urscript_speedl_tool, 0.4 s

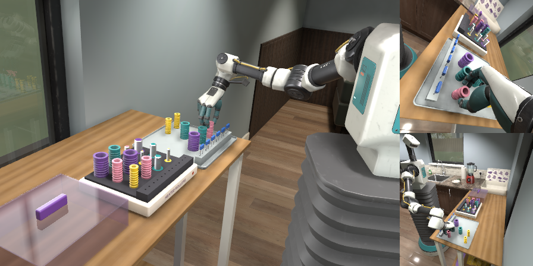R 81 536 1335, 0 100 0, -64 0 -77, 35, tips 15 22 124, 24 72 126, 6 72 125, -10 40 66, -22 39 59. Base. Camera 601, 3 40 92, 100 -7 0

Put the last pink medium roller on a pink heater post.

speedl(in_tool([0.001, 0.000, 0.013, 0.00, 0.00, 0.00]), a=5)
rq_move(201)
set_thumb([0.000, 0.009, 0.000])
set_index([0.000, -0.017, 0.000])
set_middle([0.000, -0.014, 0.000])
set_ring([0.000, 0.000, 0.000])
set_little([0.000, 0.000, 0.000])
set_base([0.000, 0.000, 0.000])
